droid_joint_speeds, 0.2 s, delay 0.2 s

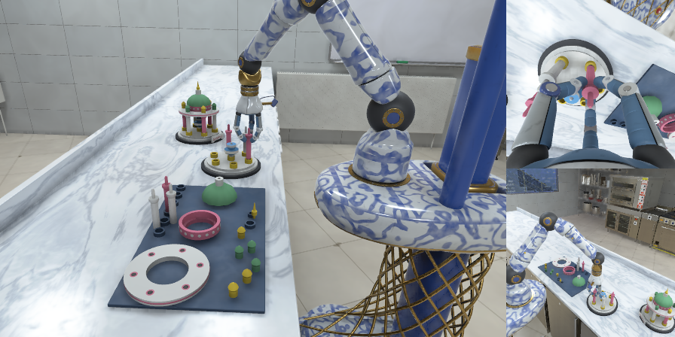R joints 11 32 -32 106 22 49 -135, 420 -269 119, -1 -1 -100, 15 99 -1, 13, tips 0 -14 147, 12 7 147, -14 8 146. Torso joints 581. Base. Camera 389 849 509, 1 -91 -41, -100 -2 2

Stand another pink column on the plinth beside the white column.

[0.02, 0.03, 0.02, 0.01, 0.02, -0.04, -0.02, 1.00, 0.000, 0.000, 0.000, 0.000, 0.000, 0.000, 0.000, 0.000, 0.000, 0.000, 0.000, 0.000, 0.00]
